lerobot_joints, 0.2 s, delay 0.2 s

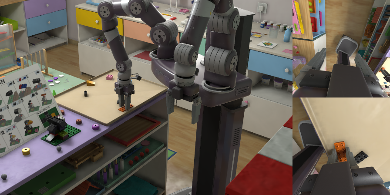R joints 56 47 43 112 0 -22 -73, 173 -357 784, 0 1 -100, 29 -96 -1, 30. L joints 21 3 11 133 0 34 -3, 301 280 1075, 0 0 -100, 30 -95 0, 94. Torso joints 775. Base. Camera 1082 1265 1777, -48 -75 -45, -85 53 1
{"right_j1.pos": 56.1, "right_j2.pos": 47.2, "right_j3.pos": 43.0, "right_j4.pos": 112.3, "right_j5.pos": 0.1, "right_j6.pos": -22.2, "right_j7.pos": -72.7, "right_grip.pos": 32, "left_j1.pos": 20.9, "left_j2.pos": 2.7, "left_j3.pos": 10.6, "left_j4.pos": 132.7, "left_j5.pos": -0.2, "left_j6.pos": 34.1, "left_j7.pos": -3.2, "left_grip.pos": 100, "t1.pos": 775.4, "forward.pos": 0.0, "left.pos": 0.0, "turn_left.pos": 0.0}

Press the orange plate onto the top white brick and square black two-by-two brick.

{"right_j1.pos": 56.1, "right_j2.pos": 47.2, "right_j3.pos": 43.0, "right_j4.pos": 112.4, "right_j5.pos": 0.1, "right_j6.pos": -22.1, "right_j7.pos": -72.7, "right_grip.pos": 14, "left_j1.pos": 20.9, "left_j2.pos": 2.7, "left_j3.pos": 10.6, "left_j4.pos": 132.7, "left_j5.pos": -0.2, "left_j6.pos": 34.1, "left_j7.pos": -3.2, "left_grip.pos": 100, "t1.pos": 775.4, "forward.pos": 0.1, "left.pos": 0.0, "turn_left.pos": 0.0}
